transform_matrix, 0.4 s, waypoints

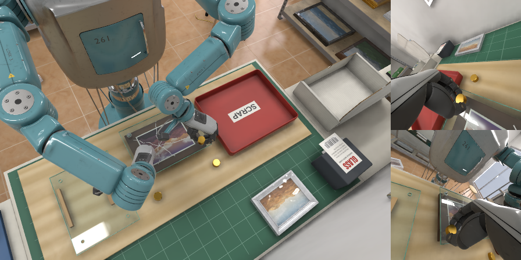R 528 -100 65, 0 0 -100, -80 60 0, 17, tips 15 29 124, 24 62 125, 6 61 125. L 526 90 64, 0 0 -100, -54 -84 -1, 16, tips 16 -30 124, 24 -64 126, 6 -60 125. Base. Camera 770 -130 768, -35 28 -89, 51 86 6
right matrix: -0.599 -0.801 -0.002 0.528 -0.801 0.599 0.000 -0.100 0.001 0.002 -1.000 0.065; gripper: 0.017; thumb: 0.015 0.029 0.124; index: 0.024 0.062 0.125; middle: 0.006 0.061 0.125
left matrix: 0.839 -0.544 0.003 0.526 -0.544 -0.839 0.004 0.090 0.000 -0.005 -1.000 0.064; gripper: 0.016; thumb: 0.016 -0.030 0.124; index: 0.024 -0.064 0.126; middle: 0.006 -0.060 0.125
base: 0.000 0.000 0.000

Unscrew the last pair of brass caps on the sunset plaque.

right matrix: -0.755 -0.656 -0.001 0.527 -0.656 0.755 -0.003 -0.101 0.003 -0.002 -1.000 0.066; gripper: 0.020; thumb: 0.015 0.028 0.124; index: 0.024 0.064 0.125; middle: 0.006 0.063 0.125
left matrix: 0.708 -0.706 -0.003 0.527 -0.706 -0.708 0.005 0.091 -0.005 -0.001 -1.000 0.064; gripper: 0.019; thumb: 0.016 -0.029 0.124; index: 0.024 -0.065 0.126; middle: 0.006 -0.062 0.125
